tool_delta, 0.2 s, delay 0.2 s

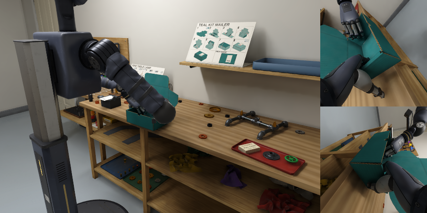R 7 560 1334, 41 77 49, -76 0 64, 20, tips 20 35 126, 24 73 126, 2 68 121, -15 64 118, -29 81 110. L -169 580 1486, 9 95 28, -84 -8 53, 95, tips 15 8 124, 22 -103 125, 4 -101 125, -13 -102 122, -28 -100 105. Base. Camera 1381, 0 33 94, 100 1 0

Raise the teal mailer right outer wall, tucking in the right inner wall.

R499496502500500500484t497503498i498489497m502494500r504493497l502496500 L506507515493501503486t500500500i503518502m500500500r500500500l500499500 B500500500
